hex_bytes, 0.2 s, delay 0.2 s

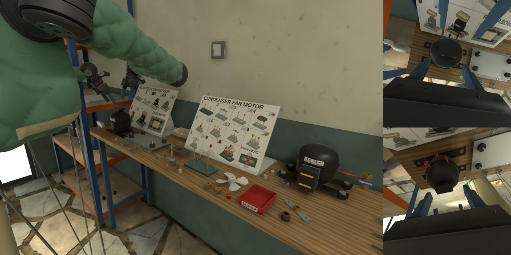R -411 243 1332, -25 93 -28, 73 -1 -68, 76. L -487 249 1273, 33 87 35, 72 0 -69, 76. Base. Camera 459, 0 31 95, 100 0 0

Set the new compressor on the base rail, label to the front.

8008008028008008005008028097FC8008008004EF800800800
